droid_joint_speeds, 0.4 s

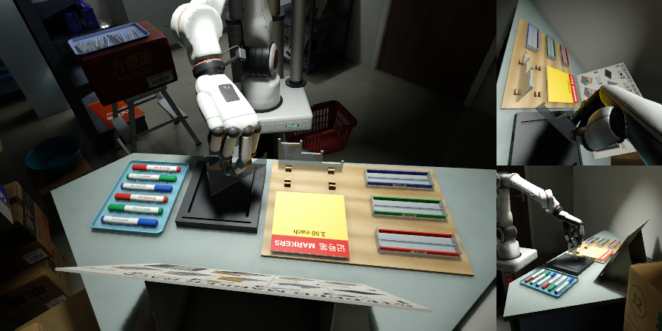R joints 18 1 107 20 50 -94, 621 -99 121, 17 -22 -96, 79 61 0, 0, tips 21 55 177, 34 77 178, 9 76 178, -15 61 80, -31 59 72. Torso joints 340. Base. Camera 1128 -48 593, -73 -2 -69, 4 100 -7

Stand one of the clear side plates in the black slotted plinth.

[0.46, 0.44, -0.51, 0.01, 1.15, -1.74, 1.00, 0.000, 0.000, 0.000, 0.000, 0.000, 0.000, 0.000, 0.000, 0.000, 0.000, 0.000, 0.000, 0.000, 0.000, 0.000, 0.000, 0.000, 0.000, 0.000]
